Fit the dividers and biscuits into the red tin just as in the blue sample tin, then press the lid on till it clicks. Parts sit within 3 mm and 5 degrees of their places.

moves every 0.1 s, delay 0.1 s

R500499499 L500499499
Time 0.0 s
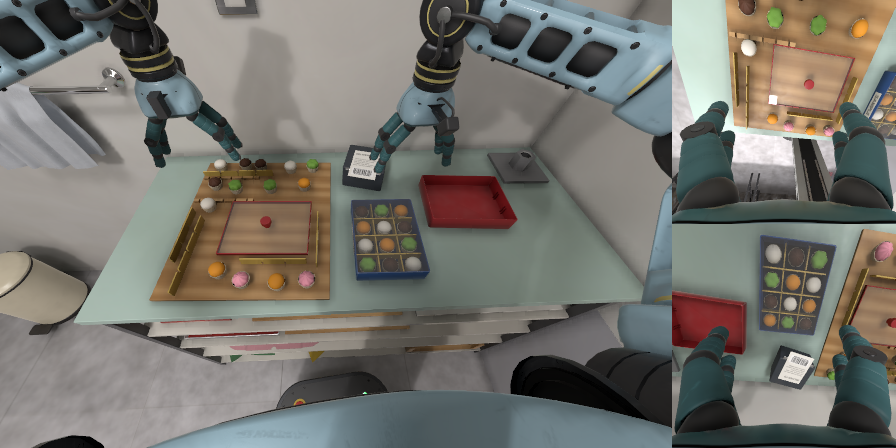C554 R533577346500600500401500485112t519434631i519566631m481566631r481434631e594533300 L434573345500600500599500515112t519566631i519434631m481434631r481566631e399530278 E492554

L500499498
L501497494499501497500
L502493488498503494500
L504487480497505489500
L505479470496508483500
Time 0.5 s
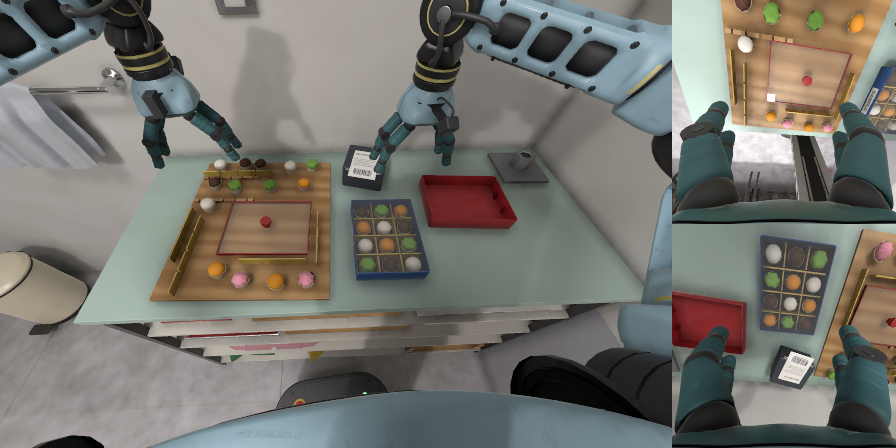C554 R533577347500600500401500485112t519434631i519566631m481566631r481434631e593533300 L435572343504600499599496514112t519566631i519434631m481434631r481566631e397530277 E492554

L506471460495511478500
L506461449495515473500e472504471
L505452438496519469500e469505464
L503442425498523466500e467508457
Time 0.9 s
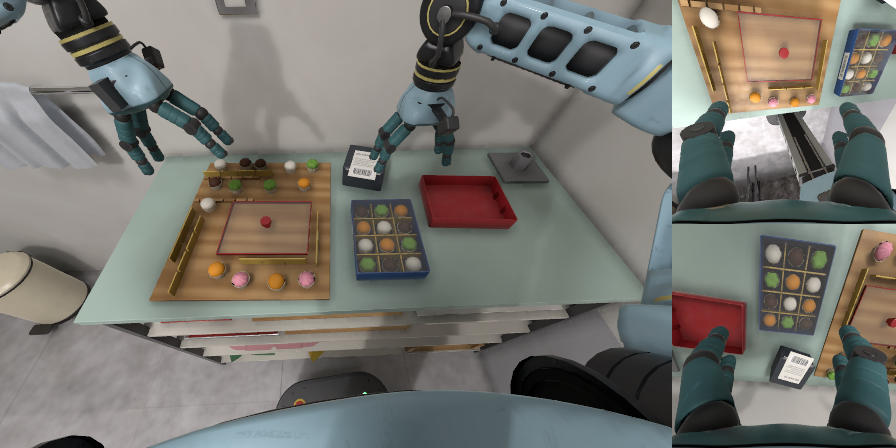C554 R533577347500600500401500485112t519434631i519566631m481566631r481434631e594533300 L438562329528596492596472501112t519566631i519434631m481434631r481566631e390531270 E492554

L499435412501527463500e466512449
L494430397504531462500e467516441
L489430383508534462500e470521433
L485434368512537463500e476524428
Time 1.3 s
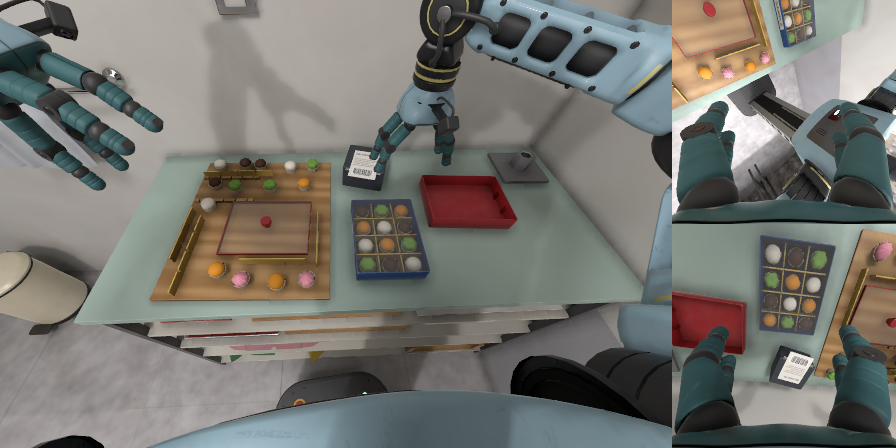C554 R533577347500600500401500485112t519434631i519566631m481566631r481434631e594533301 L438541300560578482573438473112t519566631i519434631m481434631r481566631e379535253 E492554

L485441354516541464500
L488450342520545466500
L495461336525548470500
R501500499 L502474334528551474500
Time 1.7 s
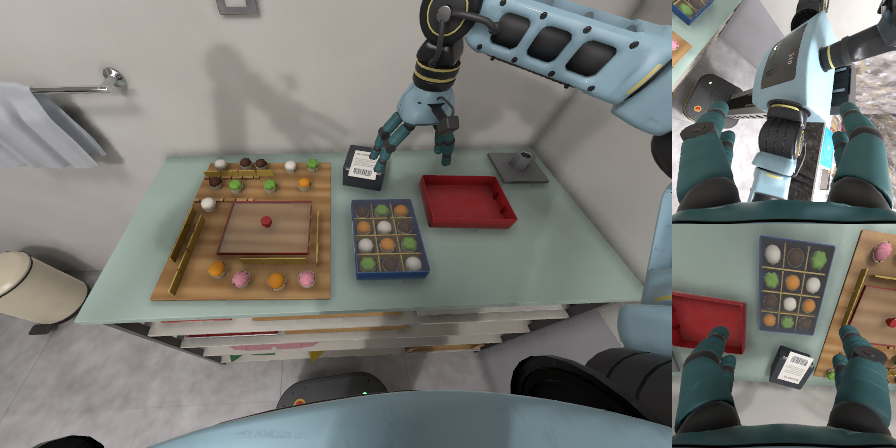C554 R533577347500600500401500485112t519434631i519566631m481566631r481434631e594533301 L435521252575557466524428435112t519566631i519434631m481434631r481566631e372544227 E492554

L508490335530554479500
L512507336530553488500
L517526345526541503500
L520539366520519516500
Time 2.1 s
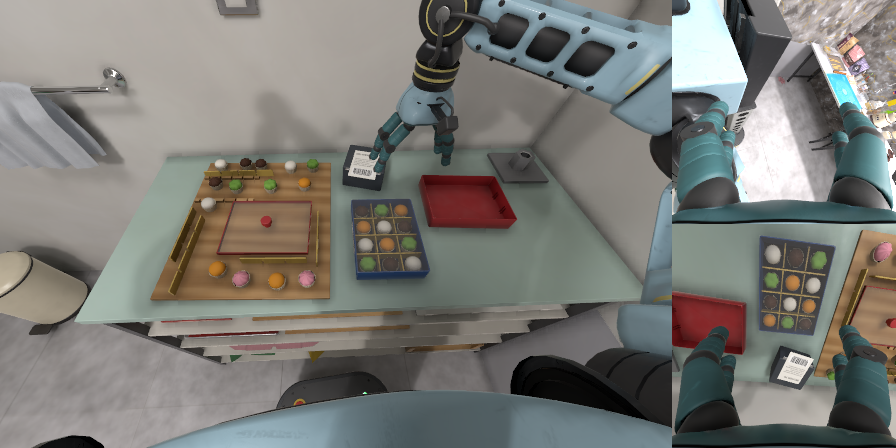C554 R533577347500600500401500485112t519434631i519566631m481566631r481434631e593533301 L438517198561560448468458415112t519566631i519434631m481434631r481566631e374552210 E492554

L519544391513497522500
L510542412507484520500e502445534
L496539423501481516500e508443532
L480537428496484512500e514446528
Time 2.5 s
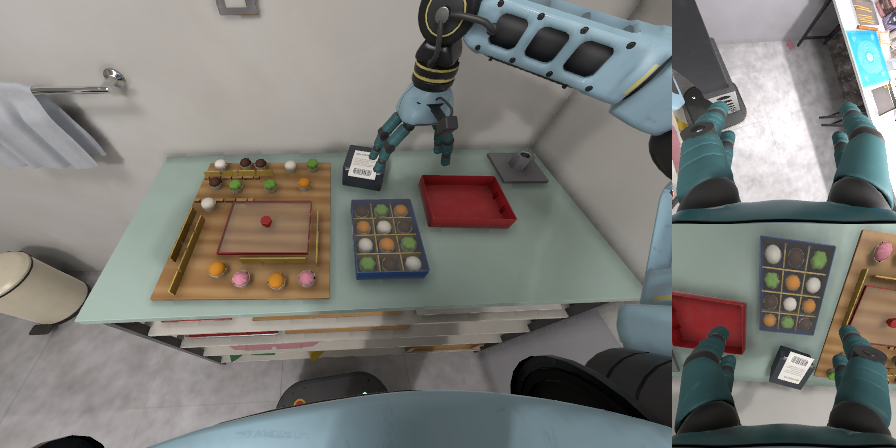C554 R533577347500600500401500485112t519434631i519566631m481566631r481434631e593533302 L443532162545580461479467408112t519566631i519434631m481434631r481566631e373539218 E492554

L463534432492489511500e518449526
L446531438489494512500e522451525
L434526447487498515500e524454523
L426521457486500517500e526458520
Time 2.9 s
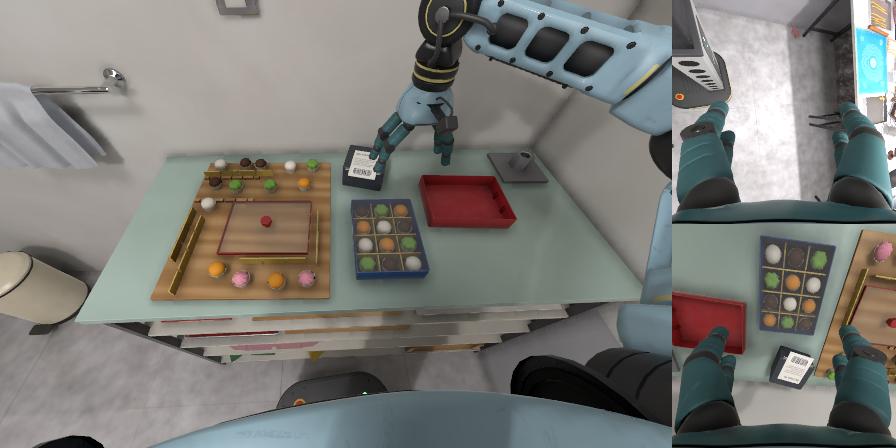C554 R533577347500600500401500485112t519434631i519566631m481566631r481434631e593533302 L432543141540583462496459409112t519566631i519434631m481434631r481566631e378522227 E492554

L424514467486502519500e527462517
L427508476488503520500e526467514
L434502484489503519500e523473511
L445499490492503517500e520478508
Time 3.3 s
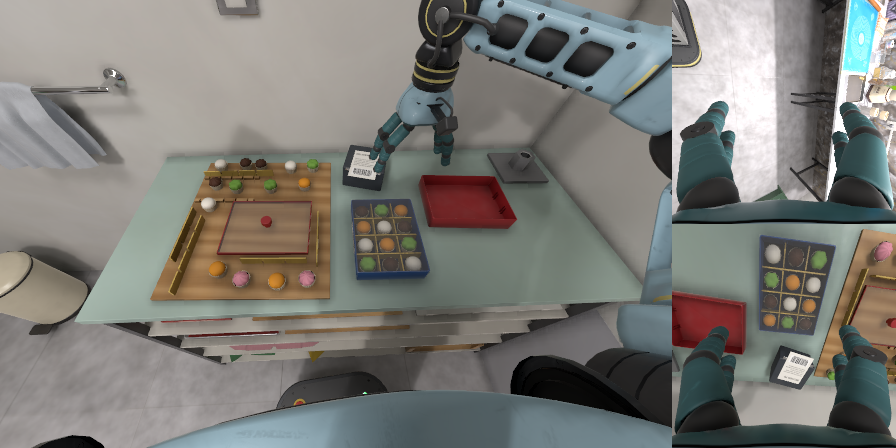C554 R533577347500600500401500485112t519434631i519566631m481566631r481434631e593533301 L407548130523583449505447415112t519566631i519434631m481434631r481566631e386510232 E492554

L459497494494502513500e516484506
L474497496496502509500
L487498498
hold
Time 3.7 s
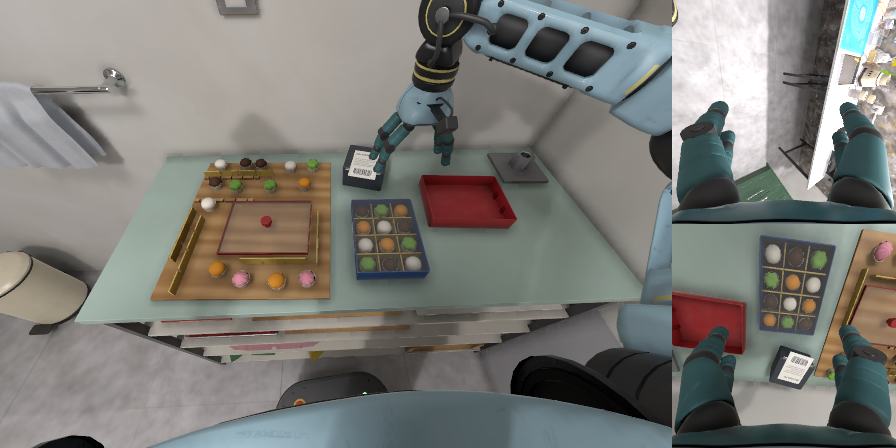C554 R533577347500600500401500485112t519434631i519566631m481566631r481434631e593533301 L394548128512581443511442419112t519566631i519434631m481434631r481566631e391504234 E492554

hold
hold
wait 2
L501500498
hold
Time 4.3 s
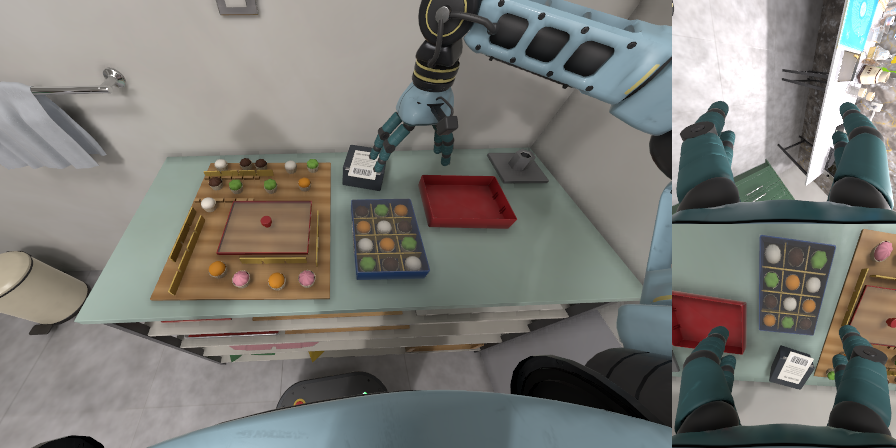C554 R533577347500600500401500485112t519434631i519566631m481566631r481434631e593533301 L393547128510581443511442419112t519566631i519434631m481434631r481566631e392503235 E492554

L502500497
hold
hold
hold
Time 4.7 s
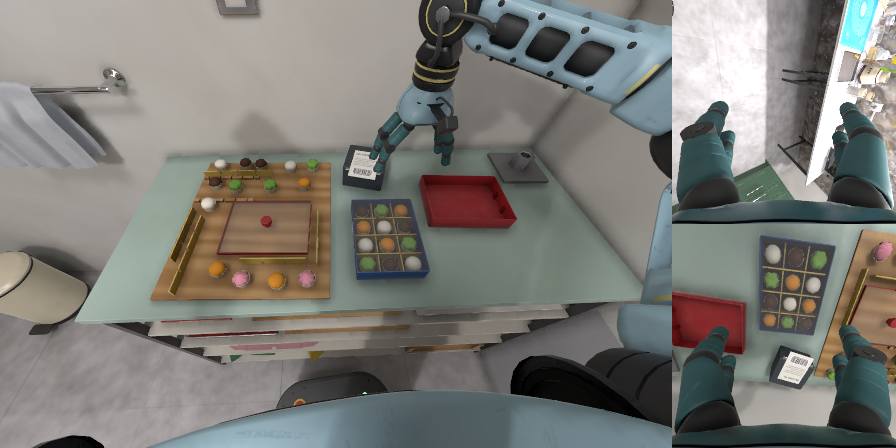C554 R533577347500600500401500485112t519434631i519566631m481566631r481434631e593533301 L393547127510581443511442419112t519566631i519434631m481434631r481566631e392503234 E492554

B500500499
B500500494
B499500485
B498500474
B497500463
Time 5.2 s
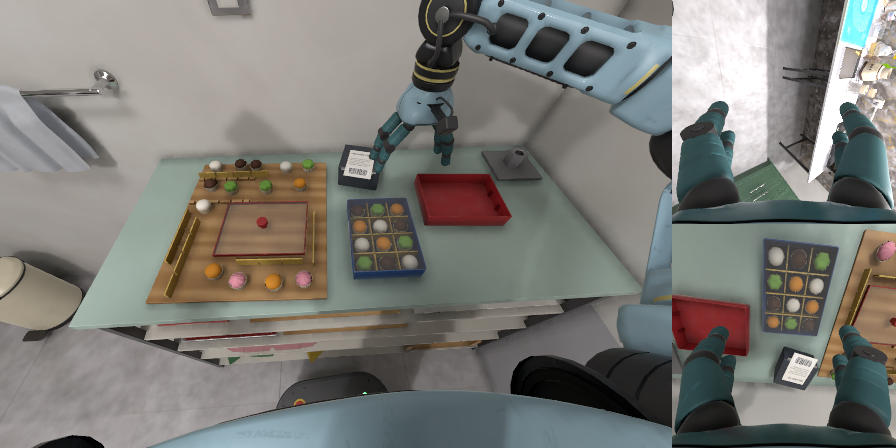C554 R533577347500600500401500485112t519434631i519566631m481566631r481434631e593533302 L393547127510581443511442419112t519566631i519434631m481434631r481566631e392503233 E492554

B496499453
B496499445
B495500438
B495500431
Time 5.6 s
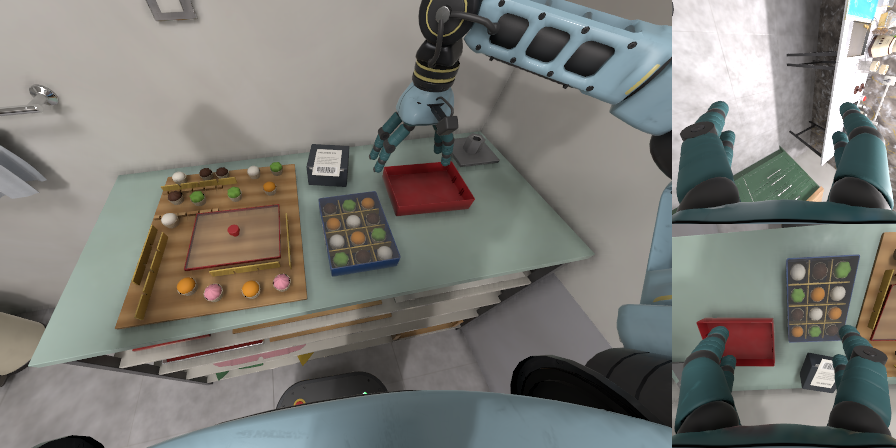C554 R533577347500600500401500485112t519434631i519566631m481566631r481434631e591533304 L393547127510581443511442419112t519566631i519434631m481434631r481566631e392503232 E492554

L500500499 B494499426
B494499422
B494500420
B494500419
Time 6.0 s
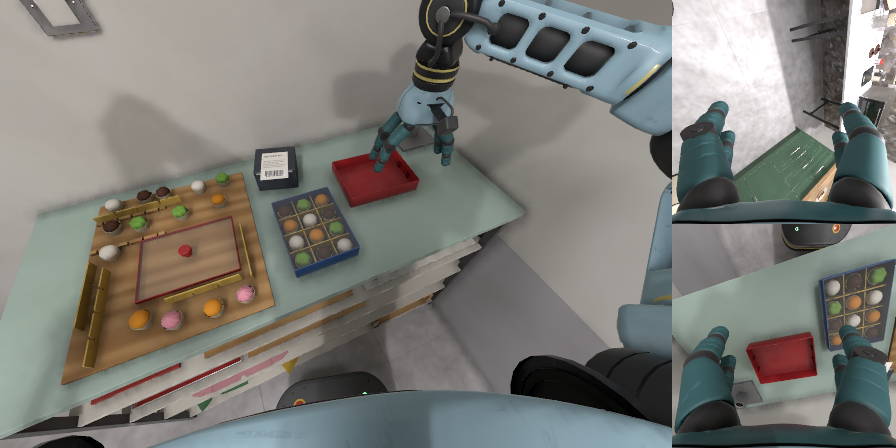C554 R533577347500600500401500485112t519434631i519566631m481566631r481434631e591533304 L393547127510581443511442419112t519566631i519434631m481434631r481566631e391503231 E492554

B494500419
B494499421
B494499425
B494499431
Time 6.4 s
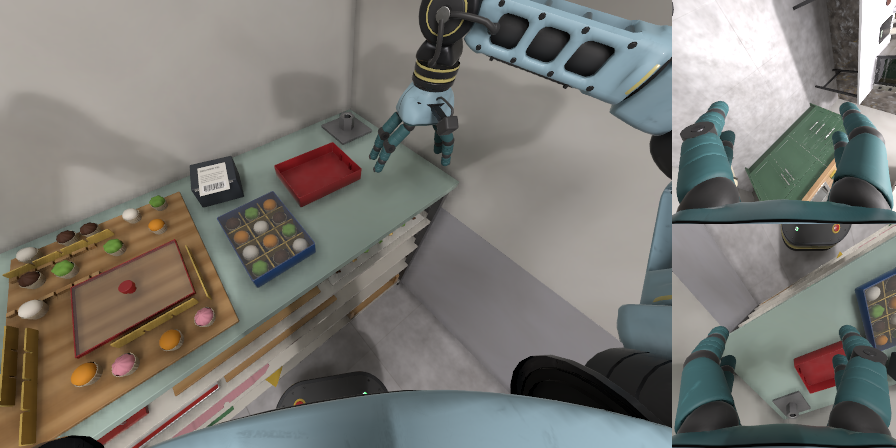C554 R533577347500600500401500485112t519434631i519566631m481566631r481434631e591533304 L393547127510581443511442419112t519566631i519434631m481434631r481566631e392503232 E492554

B495500437
B496500444
B496500452
B497500461
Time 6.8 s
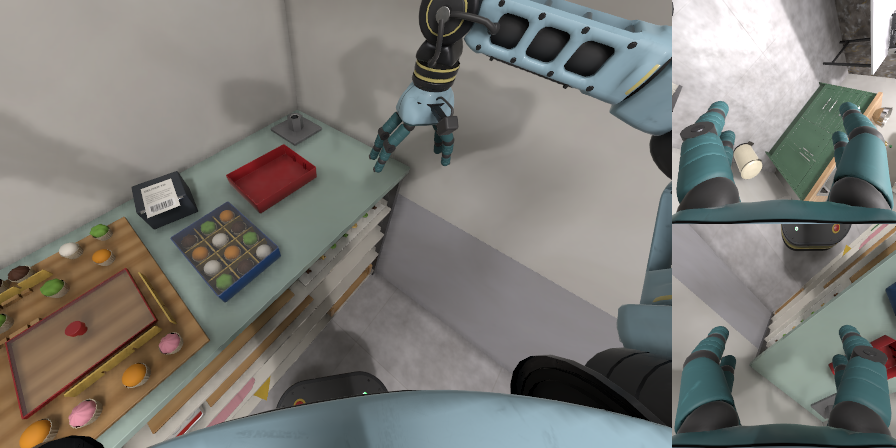C554 R533577347500600500401500485112t519434631i519566631m481566631r481434631e592533303 L393547127510581443511442419112t519566631i519434631m481434631r481566631e391503233 E492554

B498500471
B499500482
B499500492
B500500492
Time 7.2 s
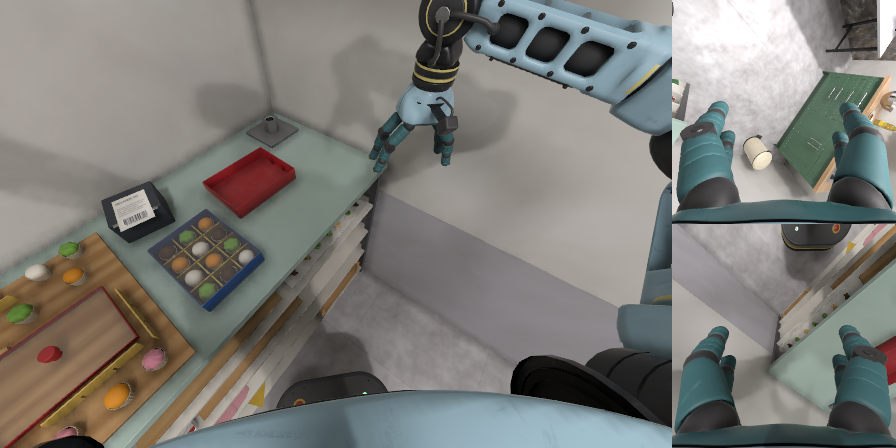C554 R533577347500600500401500485112t519434631i519566631m481566631r481434631e593533302 L393547127510581443511442419112t519566631i519434631m481434631r481566631e392503234 E492554

B500501482
B500502467
B500503454
B500504443
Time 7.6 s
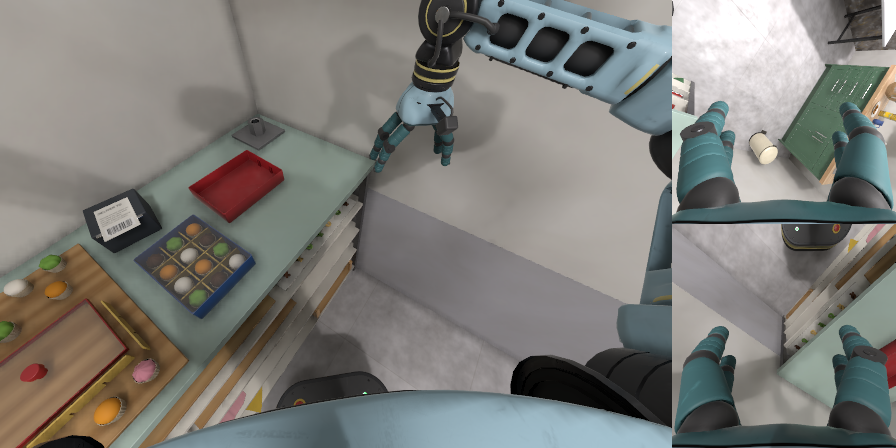C554 R533577347500600500401500485112t519434631i519566631m481566631r481434631e592533303 L393547127510581443511442419112t519566631i519434631m481434631r481566631e392503233 E492554

B500505435
B500505429
B500505425
B500505424
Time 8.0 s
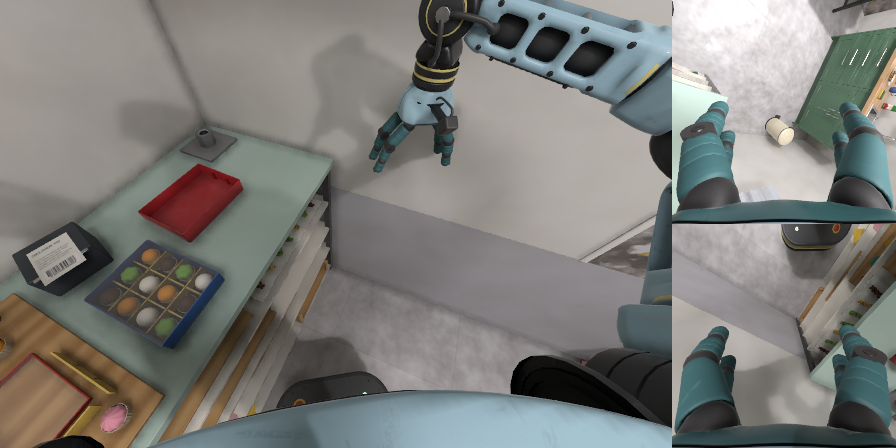C554 R533577347500600500401500485112t519434631i519566631m481566631r481434631e591533304 L393547127510581443511442419112t519566631i519434631m481434631r481566631e392503232 E492554

B500505427
B500505432
B500505439
B500504449
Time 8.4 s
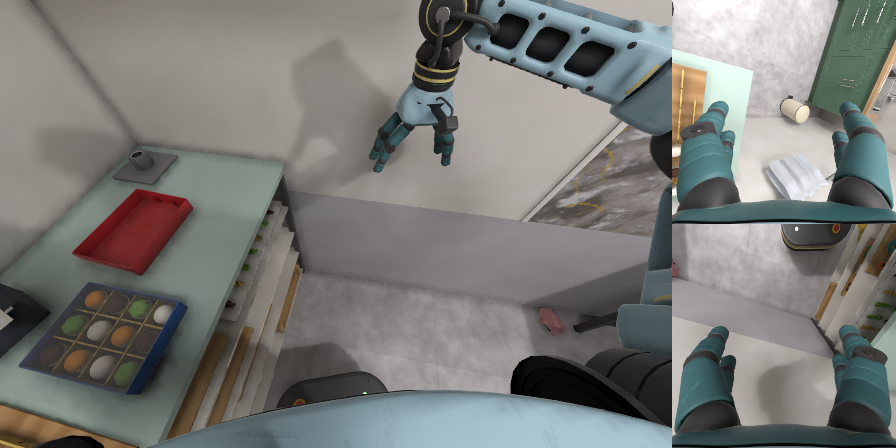C554 R533577347500600500401500485112t519434631i519566631m481566631r481434631e592533304 L393547127510581443511442419112t519566631i519434631m481434631r481566631e392503232 E492554

B500503462
B500501475
B501500489
hold
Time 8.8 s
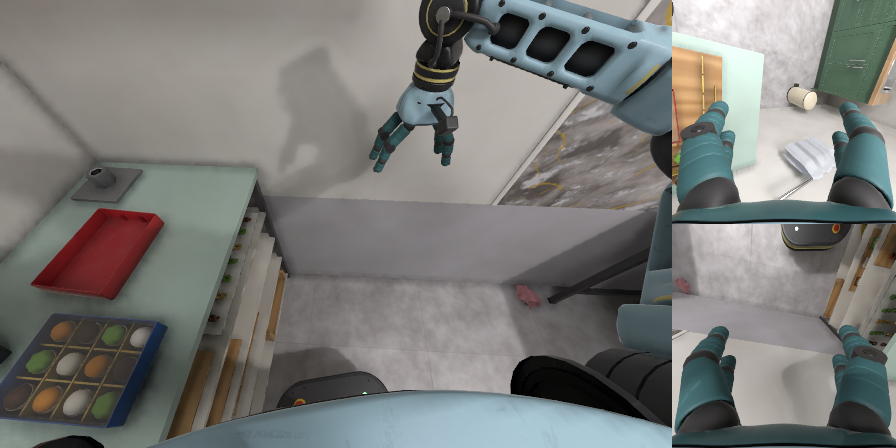C554 R533577347500600500401500485112t519434631i519566631m481566631r481434631e593533302 L393547127510581443511442419112t519566631i519434631m481434631r481566631e392503234 E492554

hold
hold
hold
hold
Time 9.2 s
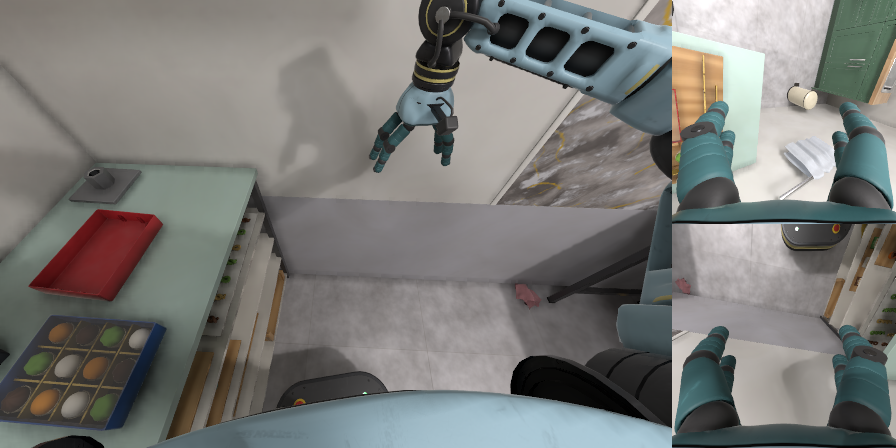C554 R533577347500600500401500485112t519434631i519566631m481566631r481434631e593533301 L393547127510581443511442419112t519566631i519434631m481434631r481566631e392503234 E492554

hold
hold
E505499
E523497
E552494
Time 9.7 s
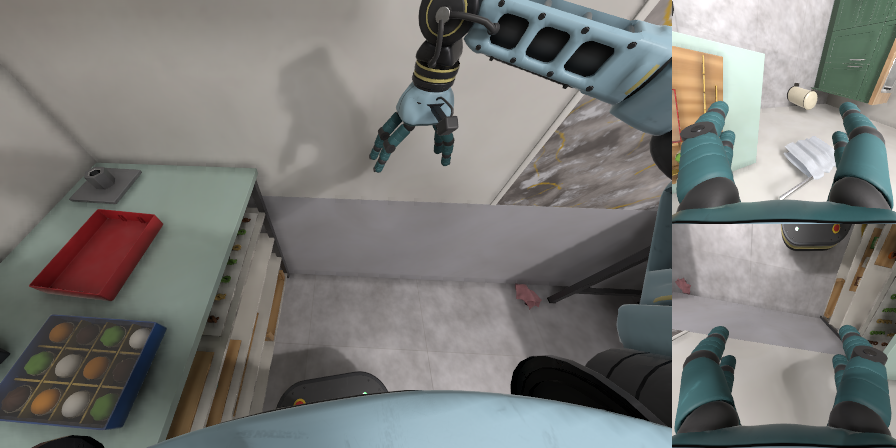C554 R533577347500600500401500485112t519434631i519566631m481566631r481434631e594533301 L393547128510581443511442419112t519566631i519434631m481434631r481566631e392503235 E492554

E584490
E614486
E637483
E651482
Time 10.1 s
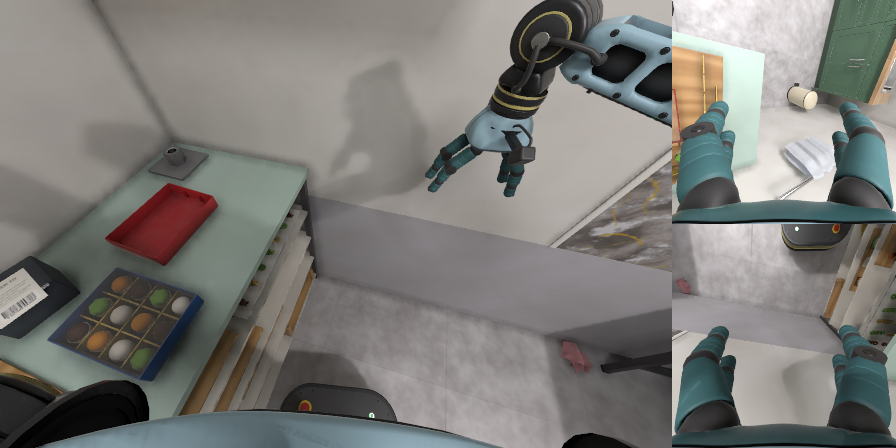C552 R565578332500600500401500515112t519434631i519566631m481566631r481434631e609534270 L367548163493581442487442420112t519566631i519434631m481434631r481566631e397504266 E509552

E656481
E649482
E633484
E608487
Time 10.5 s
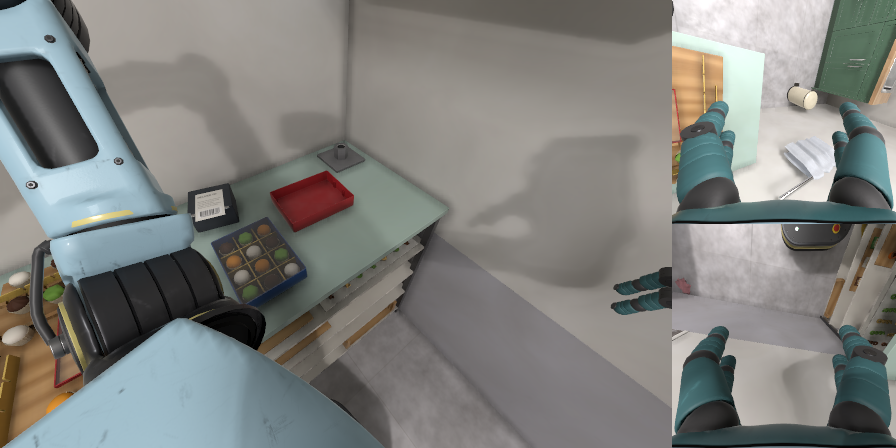C547 R612579270500600500430500572112t519434631i519566631m481566631r481434631e610536194 L352549256459581459441442444112t519566631i519434631m481434631r481566631e438505319 E546547

E575491
hold
hold
hold
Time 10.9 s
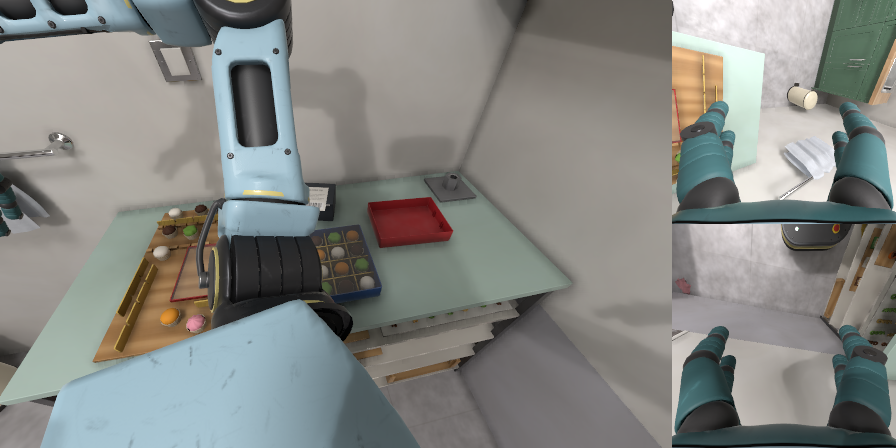C545 R618580224500600500462500593112t519434631i519566631m481566631r481434631e588536155 L372550309446581477424442471112t519566631i519434631m481434631r481566631e476506335 E568544

hold
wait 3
L499503499500500499500t500490500i500510500m500510500r500490500
L500508500501501498500t500488500i500512500m500512500r500488500
L503520503502502494500t500489500i500511500m500511500r500489500
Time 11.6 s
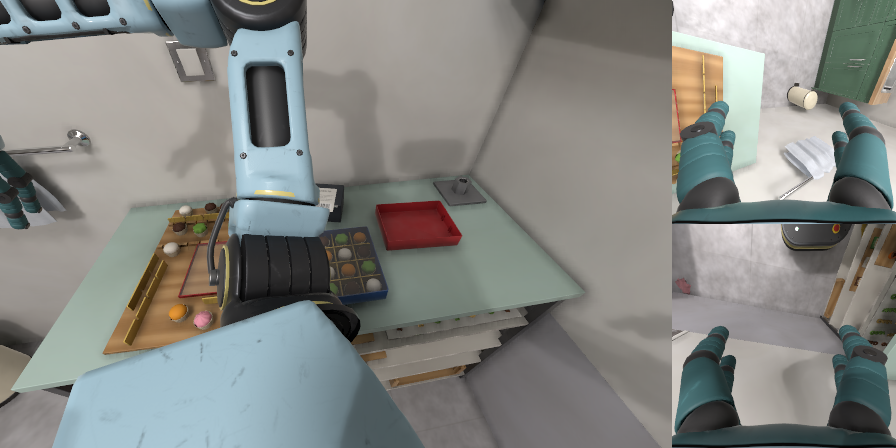C545 R618580222500600500464500593112t519434631i519566631m481566631r481434631e586536153 L374550312446581478424442472112t519564631i519436631m481436631r481564631e478506336 E570544

L505533506504504490500t500489500i500511500m500511500r500489500
L507546508505505486500t500489500i500511500m500511500r500489500
L509555509506506484500t500489500i500511500m500511500r500489500e482503501
L510559510506506483500t500489500i500511500m500511500r500489500e478514510
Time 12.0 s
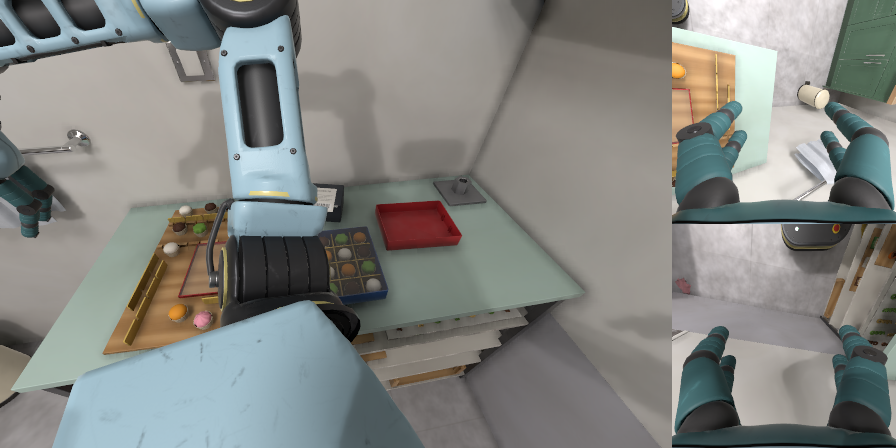C545 R618580222500600500464500593112t519434631i519566631m481566631r481434631e586536153 L375560313453587483418450473082t519548631i519450632m481450632r481550632e476505334 E570544

L510561511505507483500t500489500i500511500m500511500r500489500e476524518
L510561511505507483500t500489500i500511500m500511500r500489500e474531520
L509561511505507483500t500488500i500511500m500511500r500489500e473537521
L509561510505506484500t500488500i500512500m500512500r500488500e473543521
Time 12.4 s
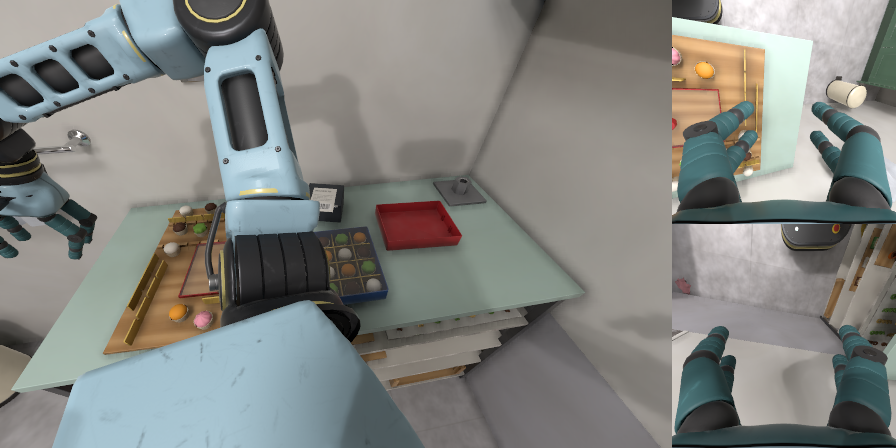C545 R618580222500600500464500593112t519434631i519566631m481566631r481434631e586536153 L379580318470595491408469477056t519535631i519462632m481462632r481538632e468512339 E570544

L508561510504506484500t500487500i500512500m500512500r500488500e474549521
L508560509504506485500t500487499i500513499m500513499r500487499e476555520
L508558509503506485500t500488499i500513499m500513499r500487499e479559517
L507551507503505488500t500494500i500513500m500513500r500487500e484553512
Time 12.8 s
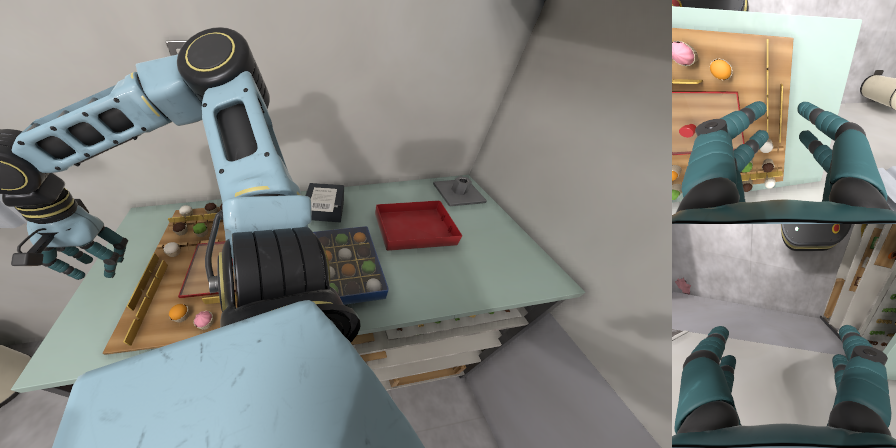C545 R618580222500600500464500593112t519434631i519566631m481566631r481434631e587536153 L383601322488599497402488483028t519520631i519476632m481476632r481524632e459527346 E570544

L505542504502503491500t500496500i500505500m500505500r500495500e488543507
L503529501t500498500i500505500m500505500r500495500e493530504
L501518499t500496499i500504498m500504498r500496498e498520503
L500509499t500492497i500512495m500512495r500488495
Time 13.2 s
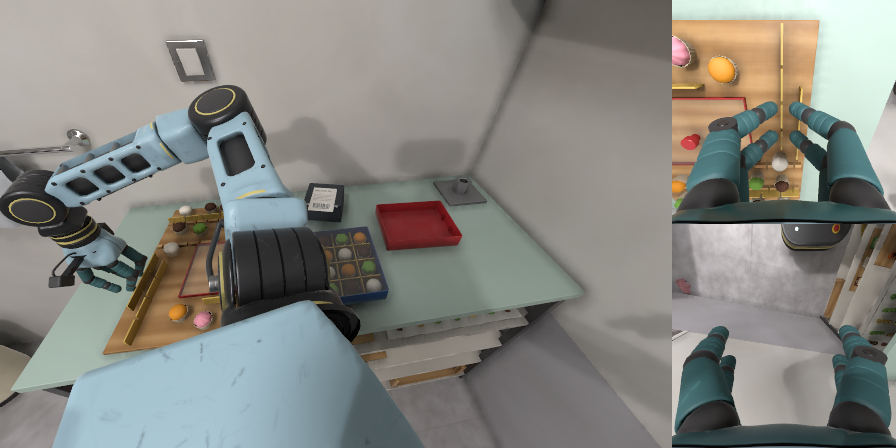C545 R618580222500600500464500593112t519434631i519566631m481566631r481434631e587536153 L385616324500600499401500487010t519512631i519486631m481486631r481514631e455543349 E570544

L500505499t500498499i500504498m500504498r500496498
Lt500495498i500508497m500508497r500492497
Lt500504502i500496503m500496503r500504503
hold
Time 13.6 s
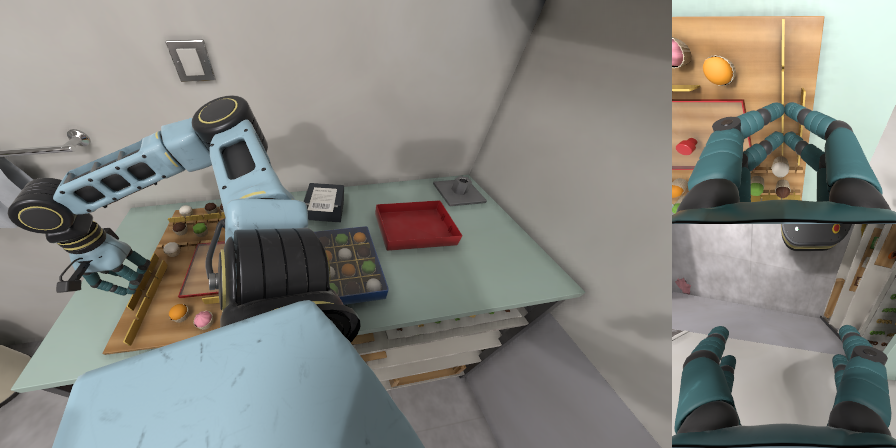C545 R618580222500600500464500593112t519434631i519566631m481566631r481434631e587536153 L385618324500600500401500487000t519508629i519493628m481493628r481507628e455545349 E570544

hold
hold
hold
L499503499i500499500m500499500r500501500
L500508498e500507501
